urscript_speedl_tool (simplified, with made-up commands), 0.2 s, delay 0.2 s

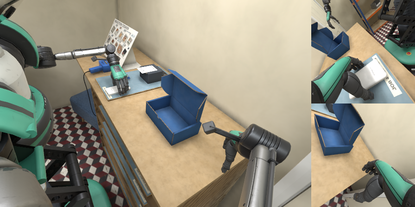R 255 430 302, 0 100 1, 42 0 91, 75, tips 15 2 124, 21 91 125, 4 92 125, -13 92 121, -27 92 108. L -186 544 822, 1 100 -1, -54 2 84, 86, tips 15 4 124, 21 -98 126, 4 -97 125, -13 -98 122, -28 -98 106. Base. Camera 1366, 5 61 79, 100 -7 0

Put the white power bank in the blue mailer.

right: speedl(in_tool([0.000, 0.000, 0.000, 0.00, 0.00, 0.00]), a=5)
right: rq_move(55)
right: set_thumb([0.000, 0.000, 0.000])
right: set_index([0.000, 0.000, 0.000])
right: set_middle([0.000, 0.000, 0.000])
right: set_ring([0.000, 0.000, 0.000])
right: set_little([0.000, 0.000, 0.000])
left: speedl(in_tool([0.000, 0.000, 0.000, 0.00, 0.00, 0.00]), a=5)
left: rq_move(33)
left: set_thumb([0.003, -0.015, 0.000])
left: set_index([0.000, 0.006, 0.000])
left: set_middle([0.001, 0.009, -0.001])
left: set_ring([0.002, 0.013, 0.000])
left: set_little([0.000, 0.006, 0.002])
set_base([0.000, 0.000, 0.00])
